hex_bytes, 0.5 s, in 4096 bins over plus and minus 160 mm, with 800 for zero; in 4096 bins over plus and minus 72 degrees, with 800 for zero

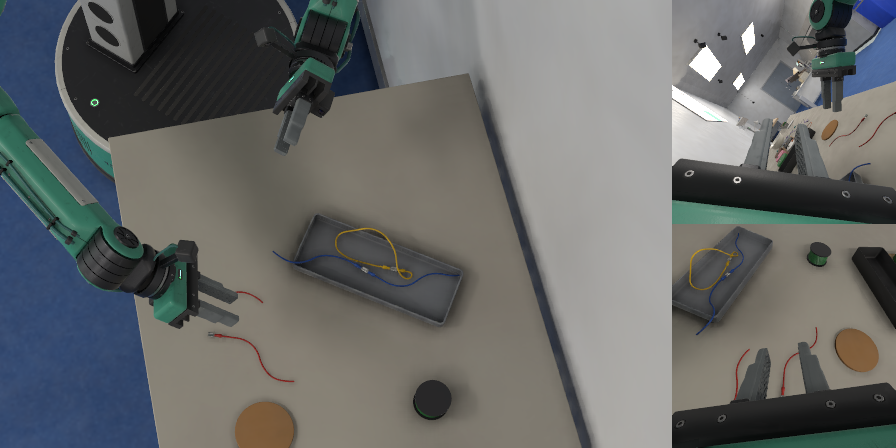R -98 1603 506, 76 64 -14, 8 -31 -95, 31. L -14 1508 737, -25 -15 -96, -41 91 -4, 25. Camera 1703, 4 93 37, 100 -4 0

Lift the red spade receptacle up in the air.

4897F1838817883A28B6B77A74383F84286FB01C4B
